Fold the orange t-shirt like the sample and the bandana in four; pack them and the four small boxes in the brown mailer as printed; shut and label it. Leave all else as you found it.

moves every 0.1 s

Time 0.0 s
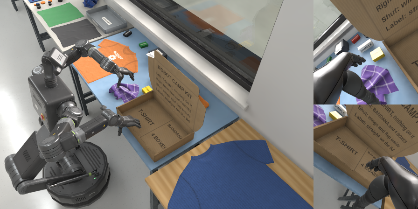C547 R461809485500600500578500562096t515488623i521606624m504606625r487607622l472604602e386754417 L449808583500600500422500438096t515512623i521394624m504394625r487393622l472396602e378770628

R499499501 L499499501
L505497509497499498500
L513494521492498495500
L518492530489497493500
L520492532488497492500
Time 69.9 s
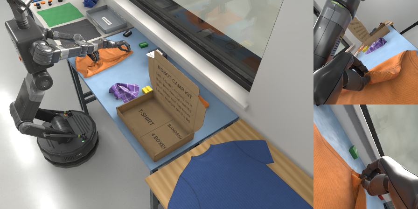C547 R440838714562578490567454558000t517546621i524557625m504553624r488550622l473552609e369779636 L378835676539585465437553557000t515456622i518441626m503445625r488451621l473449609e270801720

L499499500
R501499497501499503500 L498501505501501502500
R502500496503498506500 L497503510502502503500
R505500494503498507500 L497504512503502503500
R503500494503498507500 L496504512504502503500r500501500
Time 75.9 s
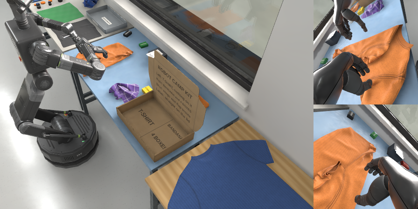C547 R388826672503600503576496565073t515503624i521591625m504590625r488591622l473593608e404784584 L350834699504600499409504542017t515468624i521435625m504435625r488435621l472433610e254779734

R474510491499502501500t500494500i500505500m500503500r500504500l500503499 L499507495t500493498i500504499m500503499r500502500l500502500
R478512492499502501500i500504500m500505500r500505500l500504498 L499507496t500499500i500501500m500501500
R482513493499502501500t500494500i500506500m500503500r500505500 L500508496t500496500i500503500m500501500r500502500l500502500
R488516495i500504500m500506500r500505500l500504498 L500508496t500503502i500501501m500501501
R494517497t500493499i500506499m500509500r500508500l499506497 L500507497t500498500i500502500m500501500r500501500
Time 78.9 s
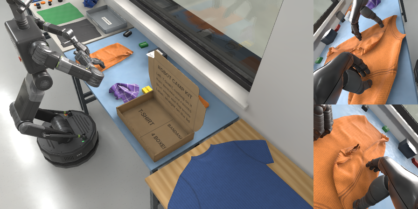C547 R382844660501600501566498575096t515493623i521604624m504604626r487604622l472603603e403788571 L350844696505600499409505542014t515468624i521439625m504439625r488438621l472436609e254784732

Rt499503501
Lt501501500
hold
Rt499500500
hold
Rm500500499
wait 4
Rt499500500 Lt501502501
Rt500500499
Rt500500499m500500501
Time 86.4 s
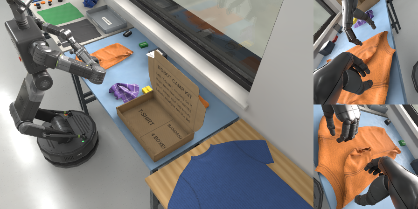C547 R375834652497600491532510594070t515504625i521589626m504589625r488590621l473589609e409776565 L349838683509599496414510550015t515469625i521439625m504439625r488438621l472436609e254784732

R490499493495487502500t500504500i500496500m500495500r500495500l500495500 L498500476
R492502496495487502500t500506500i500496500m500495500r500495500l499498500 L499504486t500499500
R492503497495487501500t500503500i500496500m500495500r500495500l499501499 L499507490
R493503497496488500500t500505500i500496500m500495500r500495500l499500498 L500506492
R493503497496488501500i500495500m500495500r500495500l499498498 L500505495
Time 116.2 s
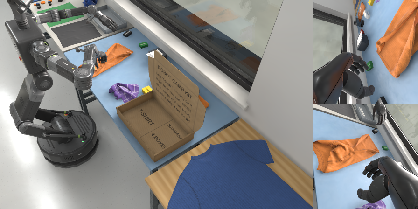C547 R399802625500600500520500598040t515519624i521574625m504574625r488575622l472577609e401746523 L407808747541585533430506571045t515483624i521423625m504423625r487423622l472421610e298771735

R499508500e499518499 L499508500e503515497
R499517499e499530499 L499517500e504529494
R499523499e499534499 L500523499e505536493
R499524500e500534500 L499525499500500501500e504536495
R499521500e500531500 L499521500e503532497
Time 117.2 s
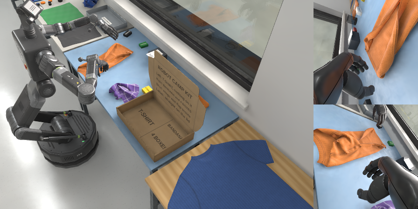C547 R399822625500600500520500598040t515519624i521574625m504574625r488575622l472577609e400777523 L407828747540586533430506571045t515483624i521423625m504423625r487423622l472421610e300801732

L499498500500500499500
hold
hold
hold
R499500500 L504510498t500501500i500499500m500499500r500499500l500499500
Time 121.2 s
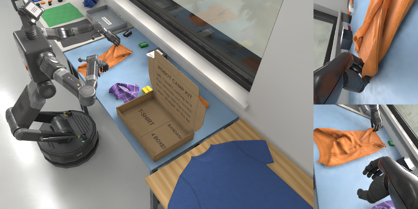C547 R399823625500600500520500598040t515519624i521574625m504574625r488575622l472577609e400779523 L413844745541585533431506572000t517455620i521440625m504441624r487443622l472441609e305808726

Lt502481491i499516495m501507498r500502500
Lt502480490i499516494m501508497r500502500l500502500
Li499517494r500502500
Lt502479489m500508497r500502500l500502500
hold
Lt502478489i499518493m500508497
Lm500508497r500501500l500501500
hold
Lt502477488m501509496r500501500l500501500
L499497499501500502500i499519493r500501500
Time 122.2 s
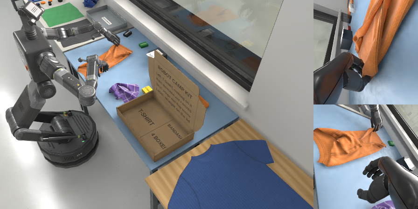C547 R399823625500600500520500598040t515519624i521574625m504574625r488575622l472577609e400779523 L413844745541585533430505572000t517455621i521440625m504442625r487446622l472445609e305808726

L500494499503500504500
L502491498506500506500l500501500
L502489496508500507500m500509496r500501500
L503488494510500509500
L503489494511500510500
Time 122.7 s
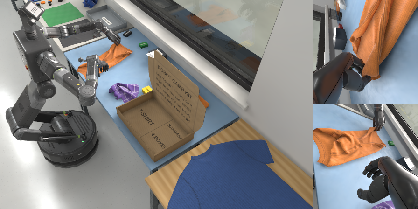C547 R399823625500600500520500598040t515519624i521574625m504574625r488575622l472577609e400779523 L414839743529585545431486571000t517455621i522440626m504443625r487448622l472446609e310804727

L504490494511500510500i498519492m500509496
L505491494510500511500
L506492494510500511500
L506493493511500511500t503476488
L507494492511500510500
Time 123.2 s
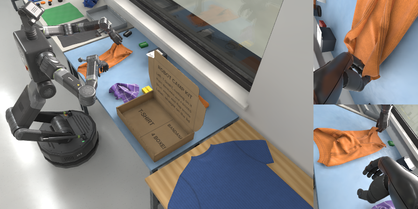C547 R399823625500600500520500598040t515519624i521574625m504574625r488575622l472577609e400779523 L417835741512578561437459566000t516455621i519440626m504443625r487448622l472446609e321796724

L508494492511500510500
L508496491511500510500t503476487i501520492m501509496
L509497490511500510500
L510500489510500511500l500501500
L512503487510500511500
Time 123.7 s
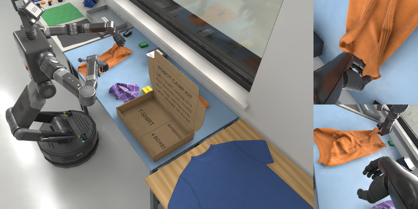C547 R399823625500600500520500598040t515519624i521574625m504574625r488575622l472577609e400779523 L422834736498566575447435555000t517455622i522440626m504443625r487448622l472446609e335789714

L513506485510500509500m500510496
L513506486509500508500
L510505489507500507500r500501500
L506503491505500504500
L502501496503500502500t502475487
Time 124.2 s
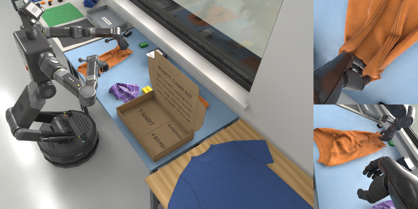C547 R399823625500600500520500598040t515519624i521574625m504574625r488575622l472577609e400779523 L428837730490554583456422545000t517455622i522440626m503444625r487449622l472447609e348782694

Li498520492
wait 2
Li497521492l501501500
Lr500501500
Lm501510495
L497500502t502474486i497521491e497499505
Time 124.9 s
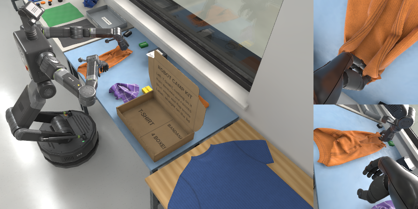C547 R399823625500600500520500598040t515519624i521574625m504574625r488575622l472577609e400779523 L428837730490554584457422545000t518455622i523441626m503445625r487449622l473448609e349781691

L495502505e494501510
L493503507t502474486e494503512
L493504506e493503510
L493504507e495502510
L494504506m502509496e494502508
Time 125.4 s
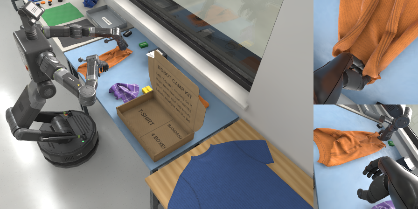C547 R399823625500600500520500598040t515519624i521574625m504574625r488575622l472577609e400779523 L425839733490554584457422545000t516455622i520440626m503445625r487450622l473448609e347782698

L496502504498500498500t502480490i500519493m502507497r500499500l499499500e494502511
L498500501496500496500t500494497i500511496m501503498r500496500l499496500e493500513
L499499500495500495500t498508502i500502499m500497500r500492500l500495500
L499499500495500495500t498508502i500503499m500499500r500494500l500494500
L499500499495500495500t498513502i500498499m500494500r500492500l500492500
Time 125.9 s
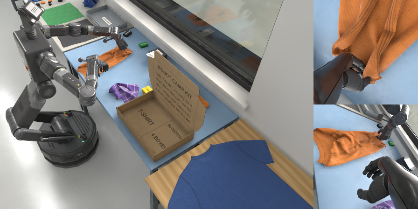C547 R399823625500600500520500598040t515519624i521574625m504574625r488575622l472577609e400779523 L425840734494560580452428550003t516461624i521442626m504443625r487443621l472443609e343783705

L500500499495500495500t499508501i500499500m500498500r500498500l500496500
L500499499494500494500t500507500i500494500m500494500r500494500l500493500
L500497498492500492500t500501500i500498500m500499500r500498500l500498500
L499495499491500491500t500504500i500494500m500494500r500494500l500494500
L499495499490500490500t500501500i500498500m500498500r500498500l500498500
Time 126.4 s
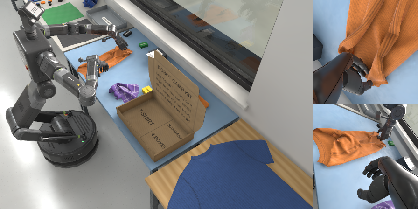C547 R399823625500600500520500598040t515519624i521574625m504574625r488575622l472577609e400779523 L426840733502570572444442558017t515470624i521437625m504437625r487437621l472435609e337785712

L499491499492500492500t500504500i500495500m500495500r500495500l500495500
L498484499494500494500t500501500i500499500m500499500r500499500l500499500
L498480499495500495500t500504500i500496500m500496500r500496500l500496500
L498480499495500495500t500502500i500499500m500499500r500499500l500499500
L495483499495498496500t500503500i500497500m500497500r500497500l500497500
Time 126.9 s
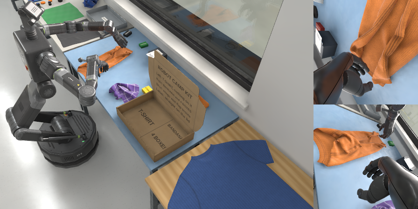C547 R399823625500600500520500598040t515519624i521574625m504574625r488575622l472577609e400779523 L426833731511577563437456565027t515474624i521432625m504432625r487432622l472430609e331786719

L490487498495496497500m500499500
L483487496494494497500t500502500i500498500m500498500r500498500l500498500
L478484494492492496500
L473482491490490495500t500502500i500498500m500498500r500498500l500498500e475503520
L469481489489489495500e471503520
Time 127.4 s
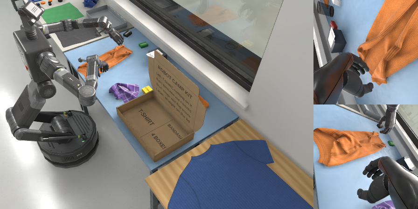C547 R399823625500600500520500598040t515519624i521574625m504574625r488575622l472577609e400779523 L417826728510584554427470561031t515476624i521430625m504430625r487429622l472427609e321787728

L468482488489489495500t500502500i500498500m500498500r500498500e470504518
L468484488488488495500l501499500
L468488486488488495500t501502500i500498500m500498500r500499500l501498500
L468491485488488495500r500499500l500498500
L467494483489488496500t500502500r500499500
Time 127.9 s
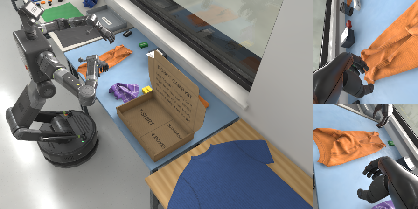C547 R399823625500600500520500598040t515519624i521574625m504574625r488575622l472577609e400779523 L400819720509593537413490548037t515479624i521427625m504427625r487427622l473425609e304791736

L467497482490487498500i500499500m500499500r500498500l500499500
L467499481490486499500r500499500
L467499480490486500500t500501500i500499500m500499500r500499500l500499500
L466500479490486501500
L465500478490486501500t500501500r500499500
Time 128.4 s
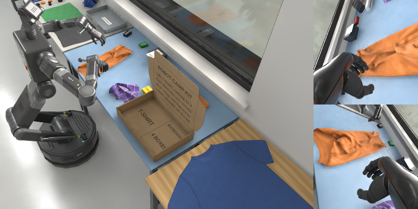C547 R399823625500600500520500598040t515519624i521574625m504574625r488575622l472577609e400779523 L382818709504598521403499525039t515480624i521426625m504426625r487425622l472423609e291796738

L464501477490486501500
L464502476491485501500t500501500i500499500m500499500l500499500
L466503477491486501500
L469503479492488501500
L475503483494491501500e488503500
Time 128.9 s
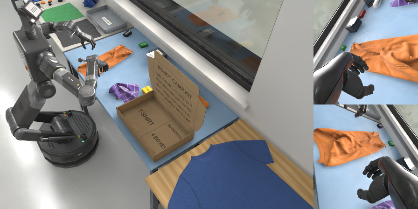C547 R399822625500600500520500598040t515519624i521574625m504574625r488575622l472577609e400779523 L364820696501600505400501500041t515481624i521425625m504425626r487425622l472422609e280800738

L481503487495493500500e491501500
L489501492497496500500
hold
L500499500
hold
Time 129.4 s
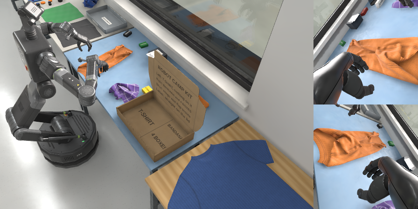C547 R399822625500600500520500598040t515519624i521574625m504574625r488575622l472577609e400779523 L359820692500600501400500493041t515481624i521425625m504425626r487425622l472422609e278800738

hold
hold
R502497507501501500500 L503498505499499500500
R505494516i500501500 L508496510499498500500
R509492525501502501500 L513494515499498499500
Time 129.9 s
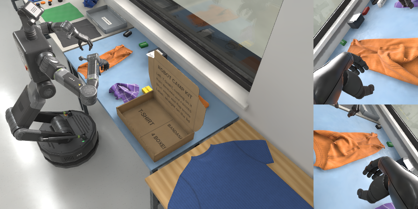C547 R400821629499600501521499598040t515519624i521574625m504574625r488575622l472577609e402781526 L361819694500600500400500492041t515481624i521425625m504425626r487425622l472422609e278800739

R512490532501503502500t500499500m500501500r500501500l500501500 L518493519498497498500t500501500r500499500l500499500
R515489537502504502500 L521492523497496498500
R516488540502505502500i500501500 L524491524497496498500i500499500m500499500
R517488542502505502500m500501500 L525491524498496498500
R517489542503504502500t500499500 L525491523498496498500
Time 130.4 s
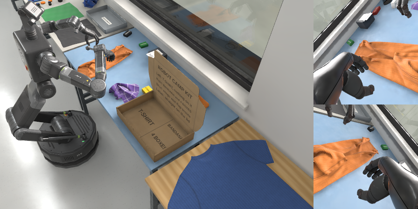C547 R409815650495600504529497596042t515518624i521576625m504576625r488576622l472578609e411788547 L374815707504600495401503485043t515482624i521424625m504424626r487424622l472422609e282798739

R517491542503504502500 L525492523498495498500
R518492541503504501500 L526493521497495498500t500501500
R518493541503504501500 L526494521497496497500
R518494541503504502500 L526495521498496497500
R519495541502503502500 L527495520498496498500
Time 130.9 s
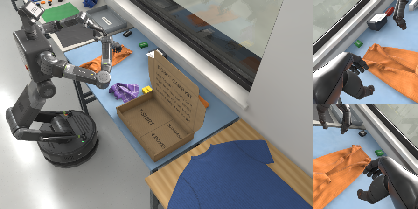C547 R419812673491599509535495593043t515518624i521576625m504576625r488576622l472578609e415790569 L388813718508599490403505477044t515483624i521424625m504424626r487424622l472422609e290797738

R519495540502503502500 L528495519498496498500
R520495541503503502500 L529496518498496498500
R520496540503503502500 L529496516498496498500
R521497540503503502500 L530496515498496498500
R521497540503503502500 L531496515498495498500
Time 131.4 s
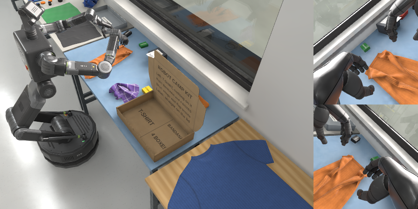C547 R430811696486598513540494591043t515518624i521576625m504576625r488576622l472578609e414788591 L405811728511598486405506469044t515483624i521424625m504424626r487424622l472422609e303796735

R519497537503502501500e492488538 L529497513499496498500
R517497532503502501500e492487534 L526498511499497498500
R514498524502502501500 L520498508499497498500
R510499517 L514498505
R506498509501501500500 L507498502500499499500
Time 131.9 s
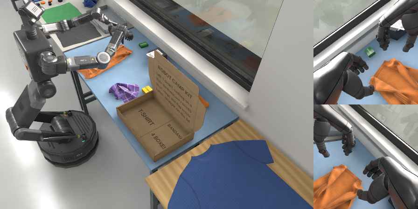C547 R437810711483597516543493590043t515518624i521576625m504576625r488576622l472578609e409782608 L417811733514598484407507465044t515483624i521424625m504424626r487424622l472422609e313793731

hold
L499499499
hold
hold
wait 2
R500499498 L500498498
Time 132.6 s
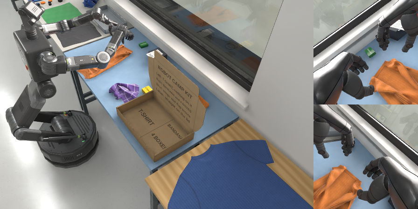C547 R438810711484597516543492590043t515518624i521576625m504576625r488576622l472578609e409781609 L417811733514598484407508465044t515483624i521424625m504424626r487424622l472422609e313793731

hold
hold
R499498499
hold
R499501499e498506502 L499502499
R499510499e497520505 L500510499e503516497
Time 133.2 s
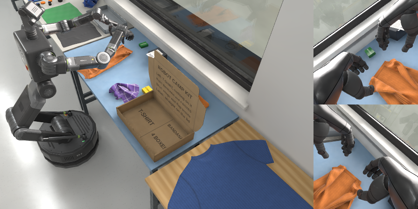C547 R438811710484597516543492590043t515518624i521576625m504576625r488576622l472578609e409782609 L417812733514598484407508465044t515483624i521424625m504424626r487424622l472422609e313793731

R499520499e497534507 L500520499e506530495
R500526500e497540507 L500526499500500501500e507537495
R501526500e499539507 L500526500e506536497
R500523499e500536506 L499523499e506534498
R498518499e501534506 L499518499e506531499
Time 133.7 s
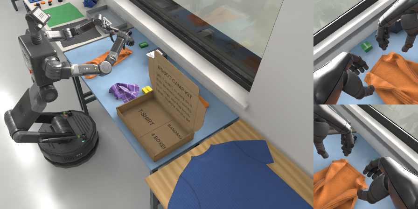C547 R438825711484597516543492590043t515518624i521576625m504576625r488576622l472578609e408802612 L417826733513598484407507464044t515483624i521424625m504424626r487424622l472422609e316811729

R498514499e501532506 L499513499e507529500
Re502527507 L499507498500500499500e509526500
R499499498 L499499498e507514499
Le503503498
hold
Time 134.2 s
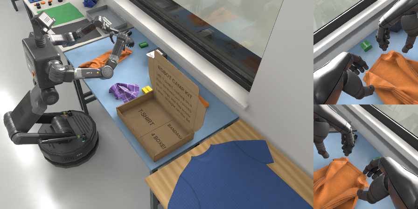C547 R438827711484597516543492590043t515518624i521576625m504576625r488576622l472578609e409813614 L417827733515598484407508465044t515483624i521424625m504424626r487424622l472422609e319821729

hold
R500501500
Le499497503
Le494489511
Le490481517
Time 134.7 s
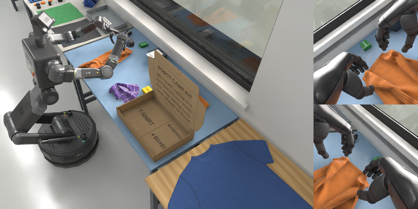C547 R438828711484597516543492590043t515518624i521576625m504576625r488576622l472578609e409813614 L417828733514598484407508465044t515483624i521424625m504424626r487424622l472422609e318819731

Le490477518
Le491476516
Le492476514
Le493475513
Le494474512
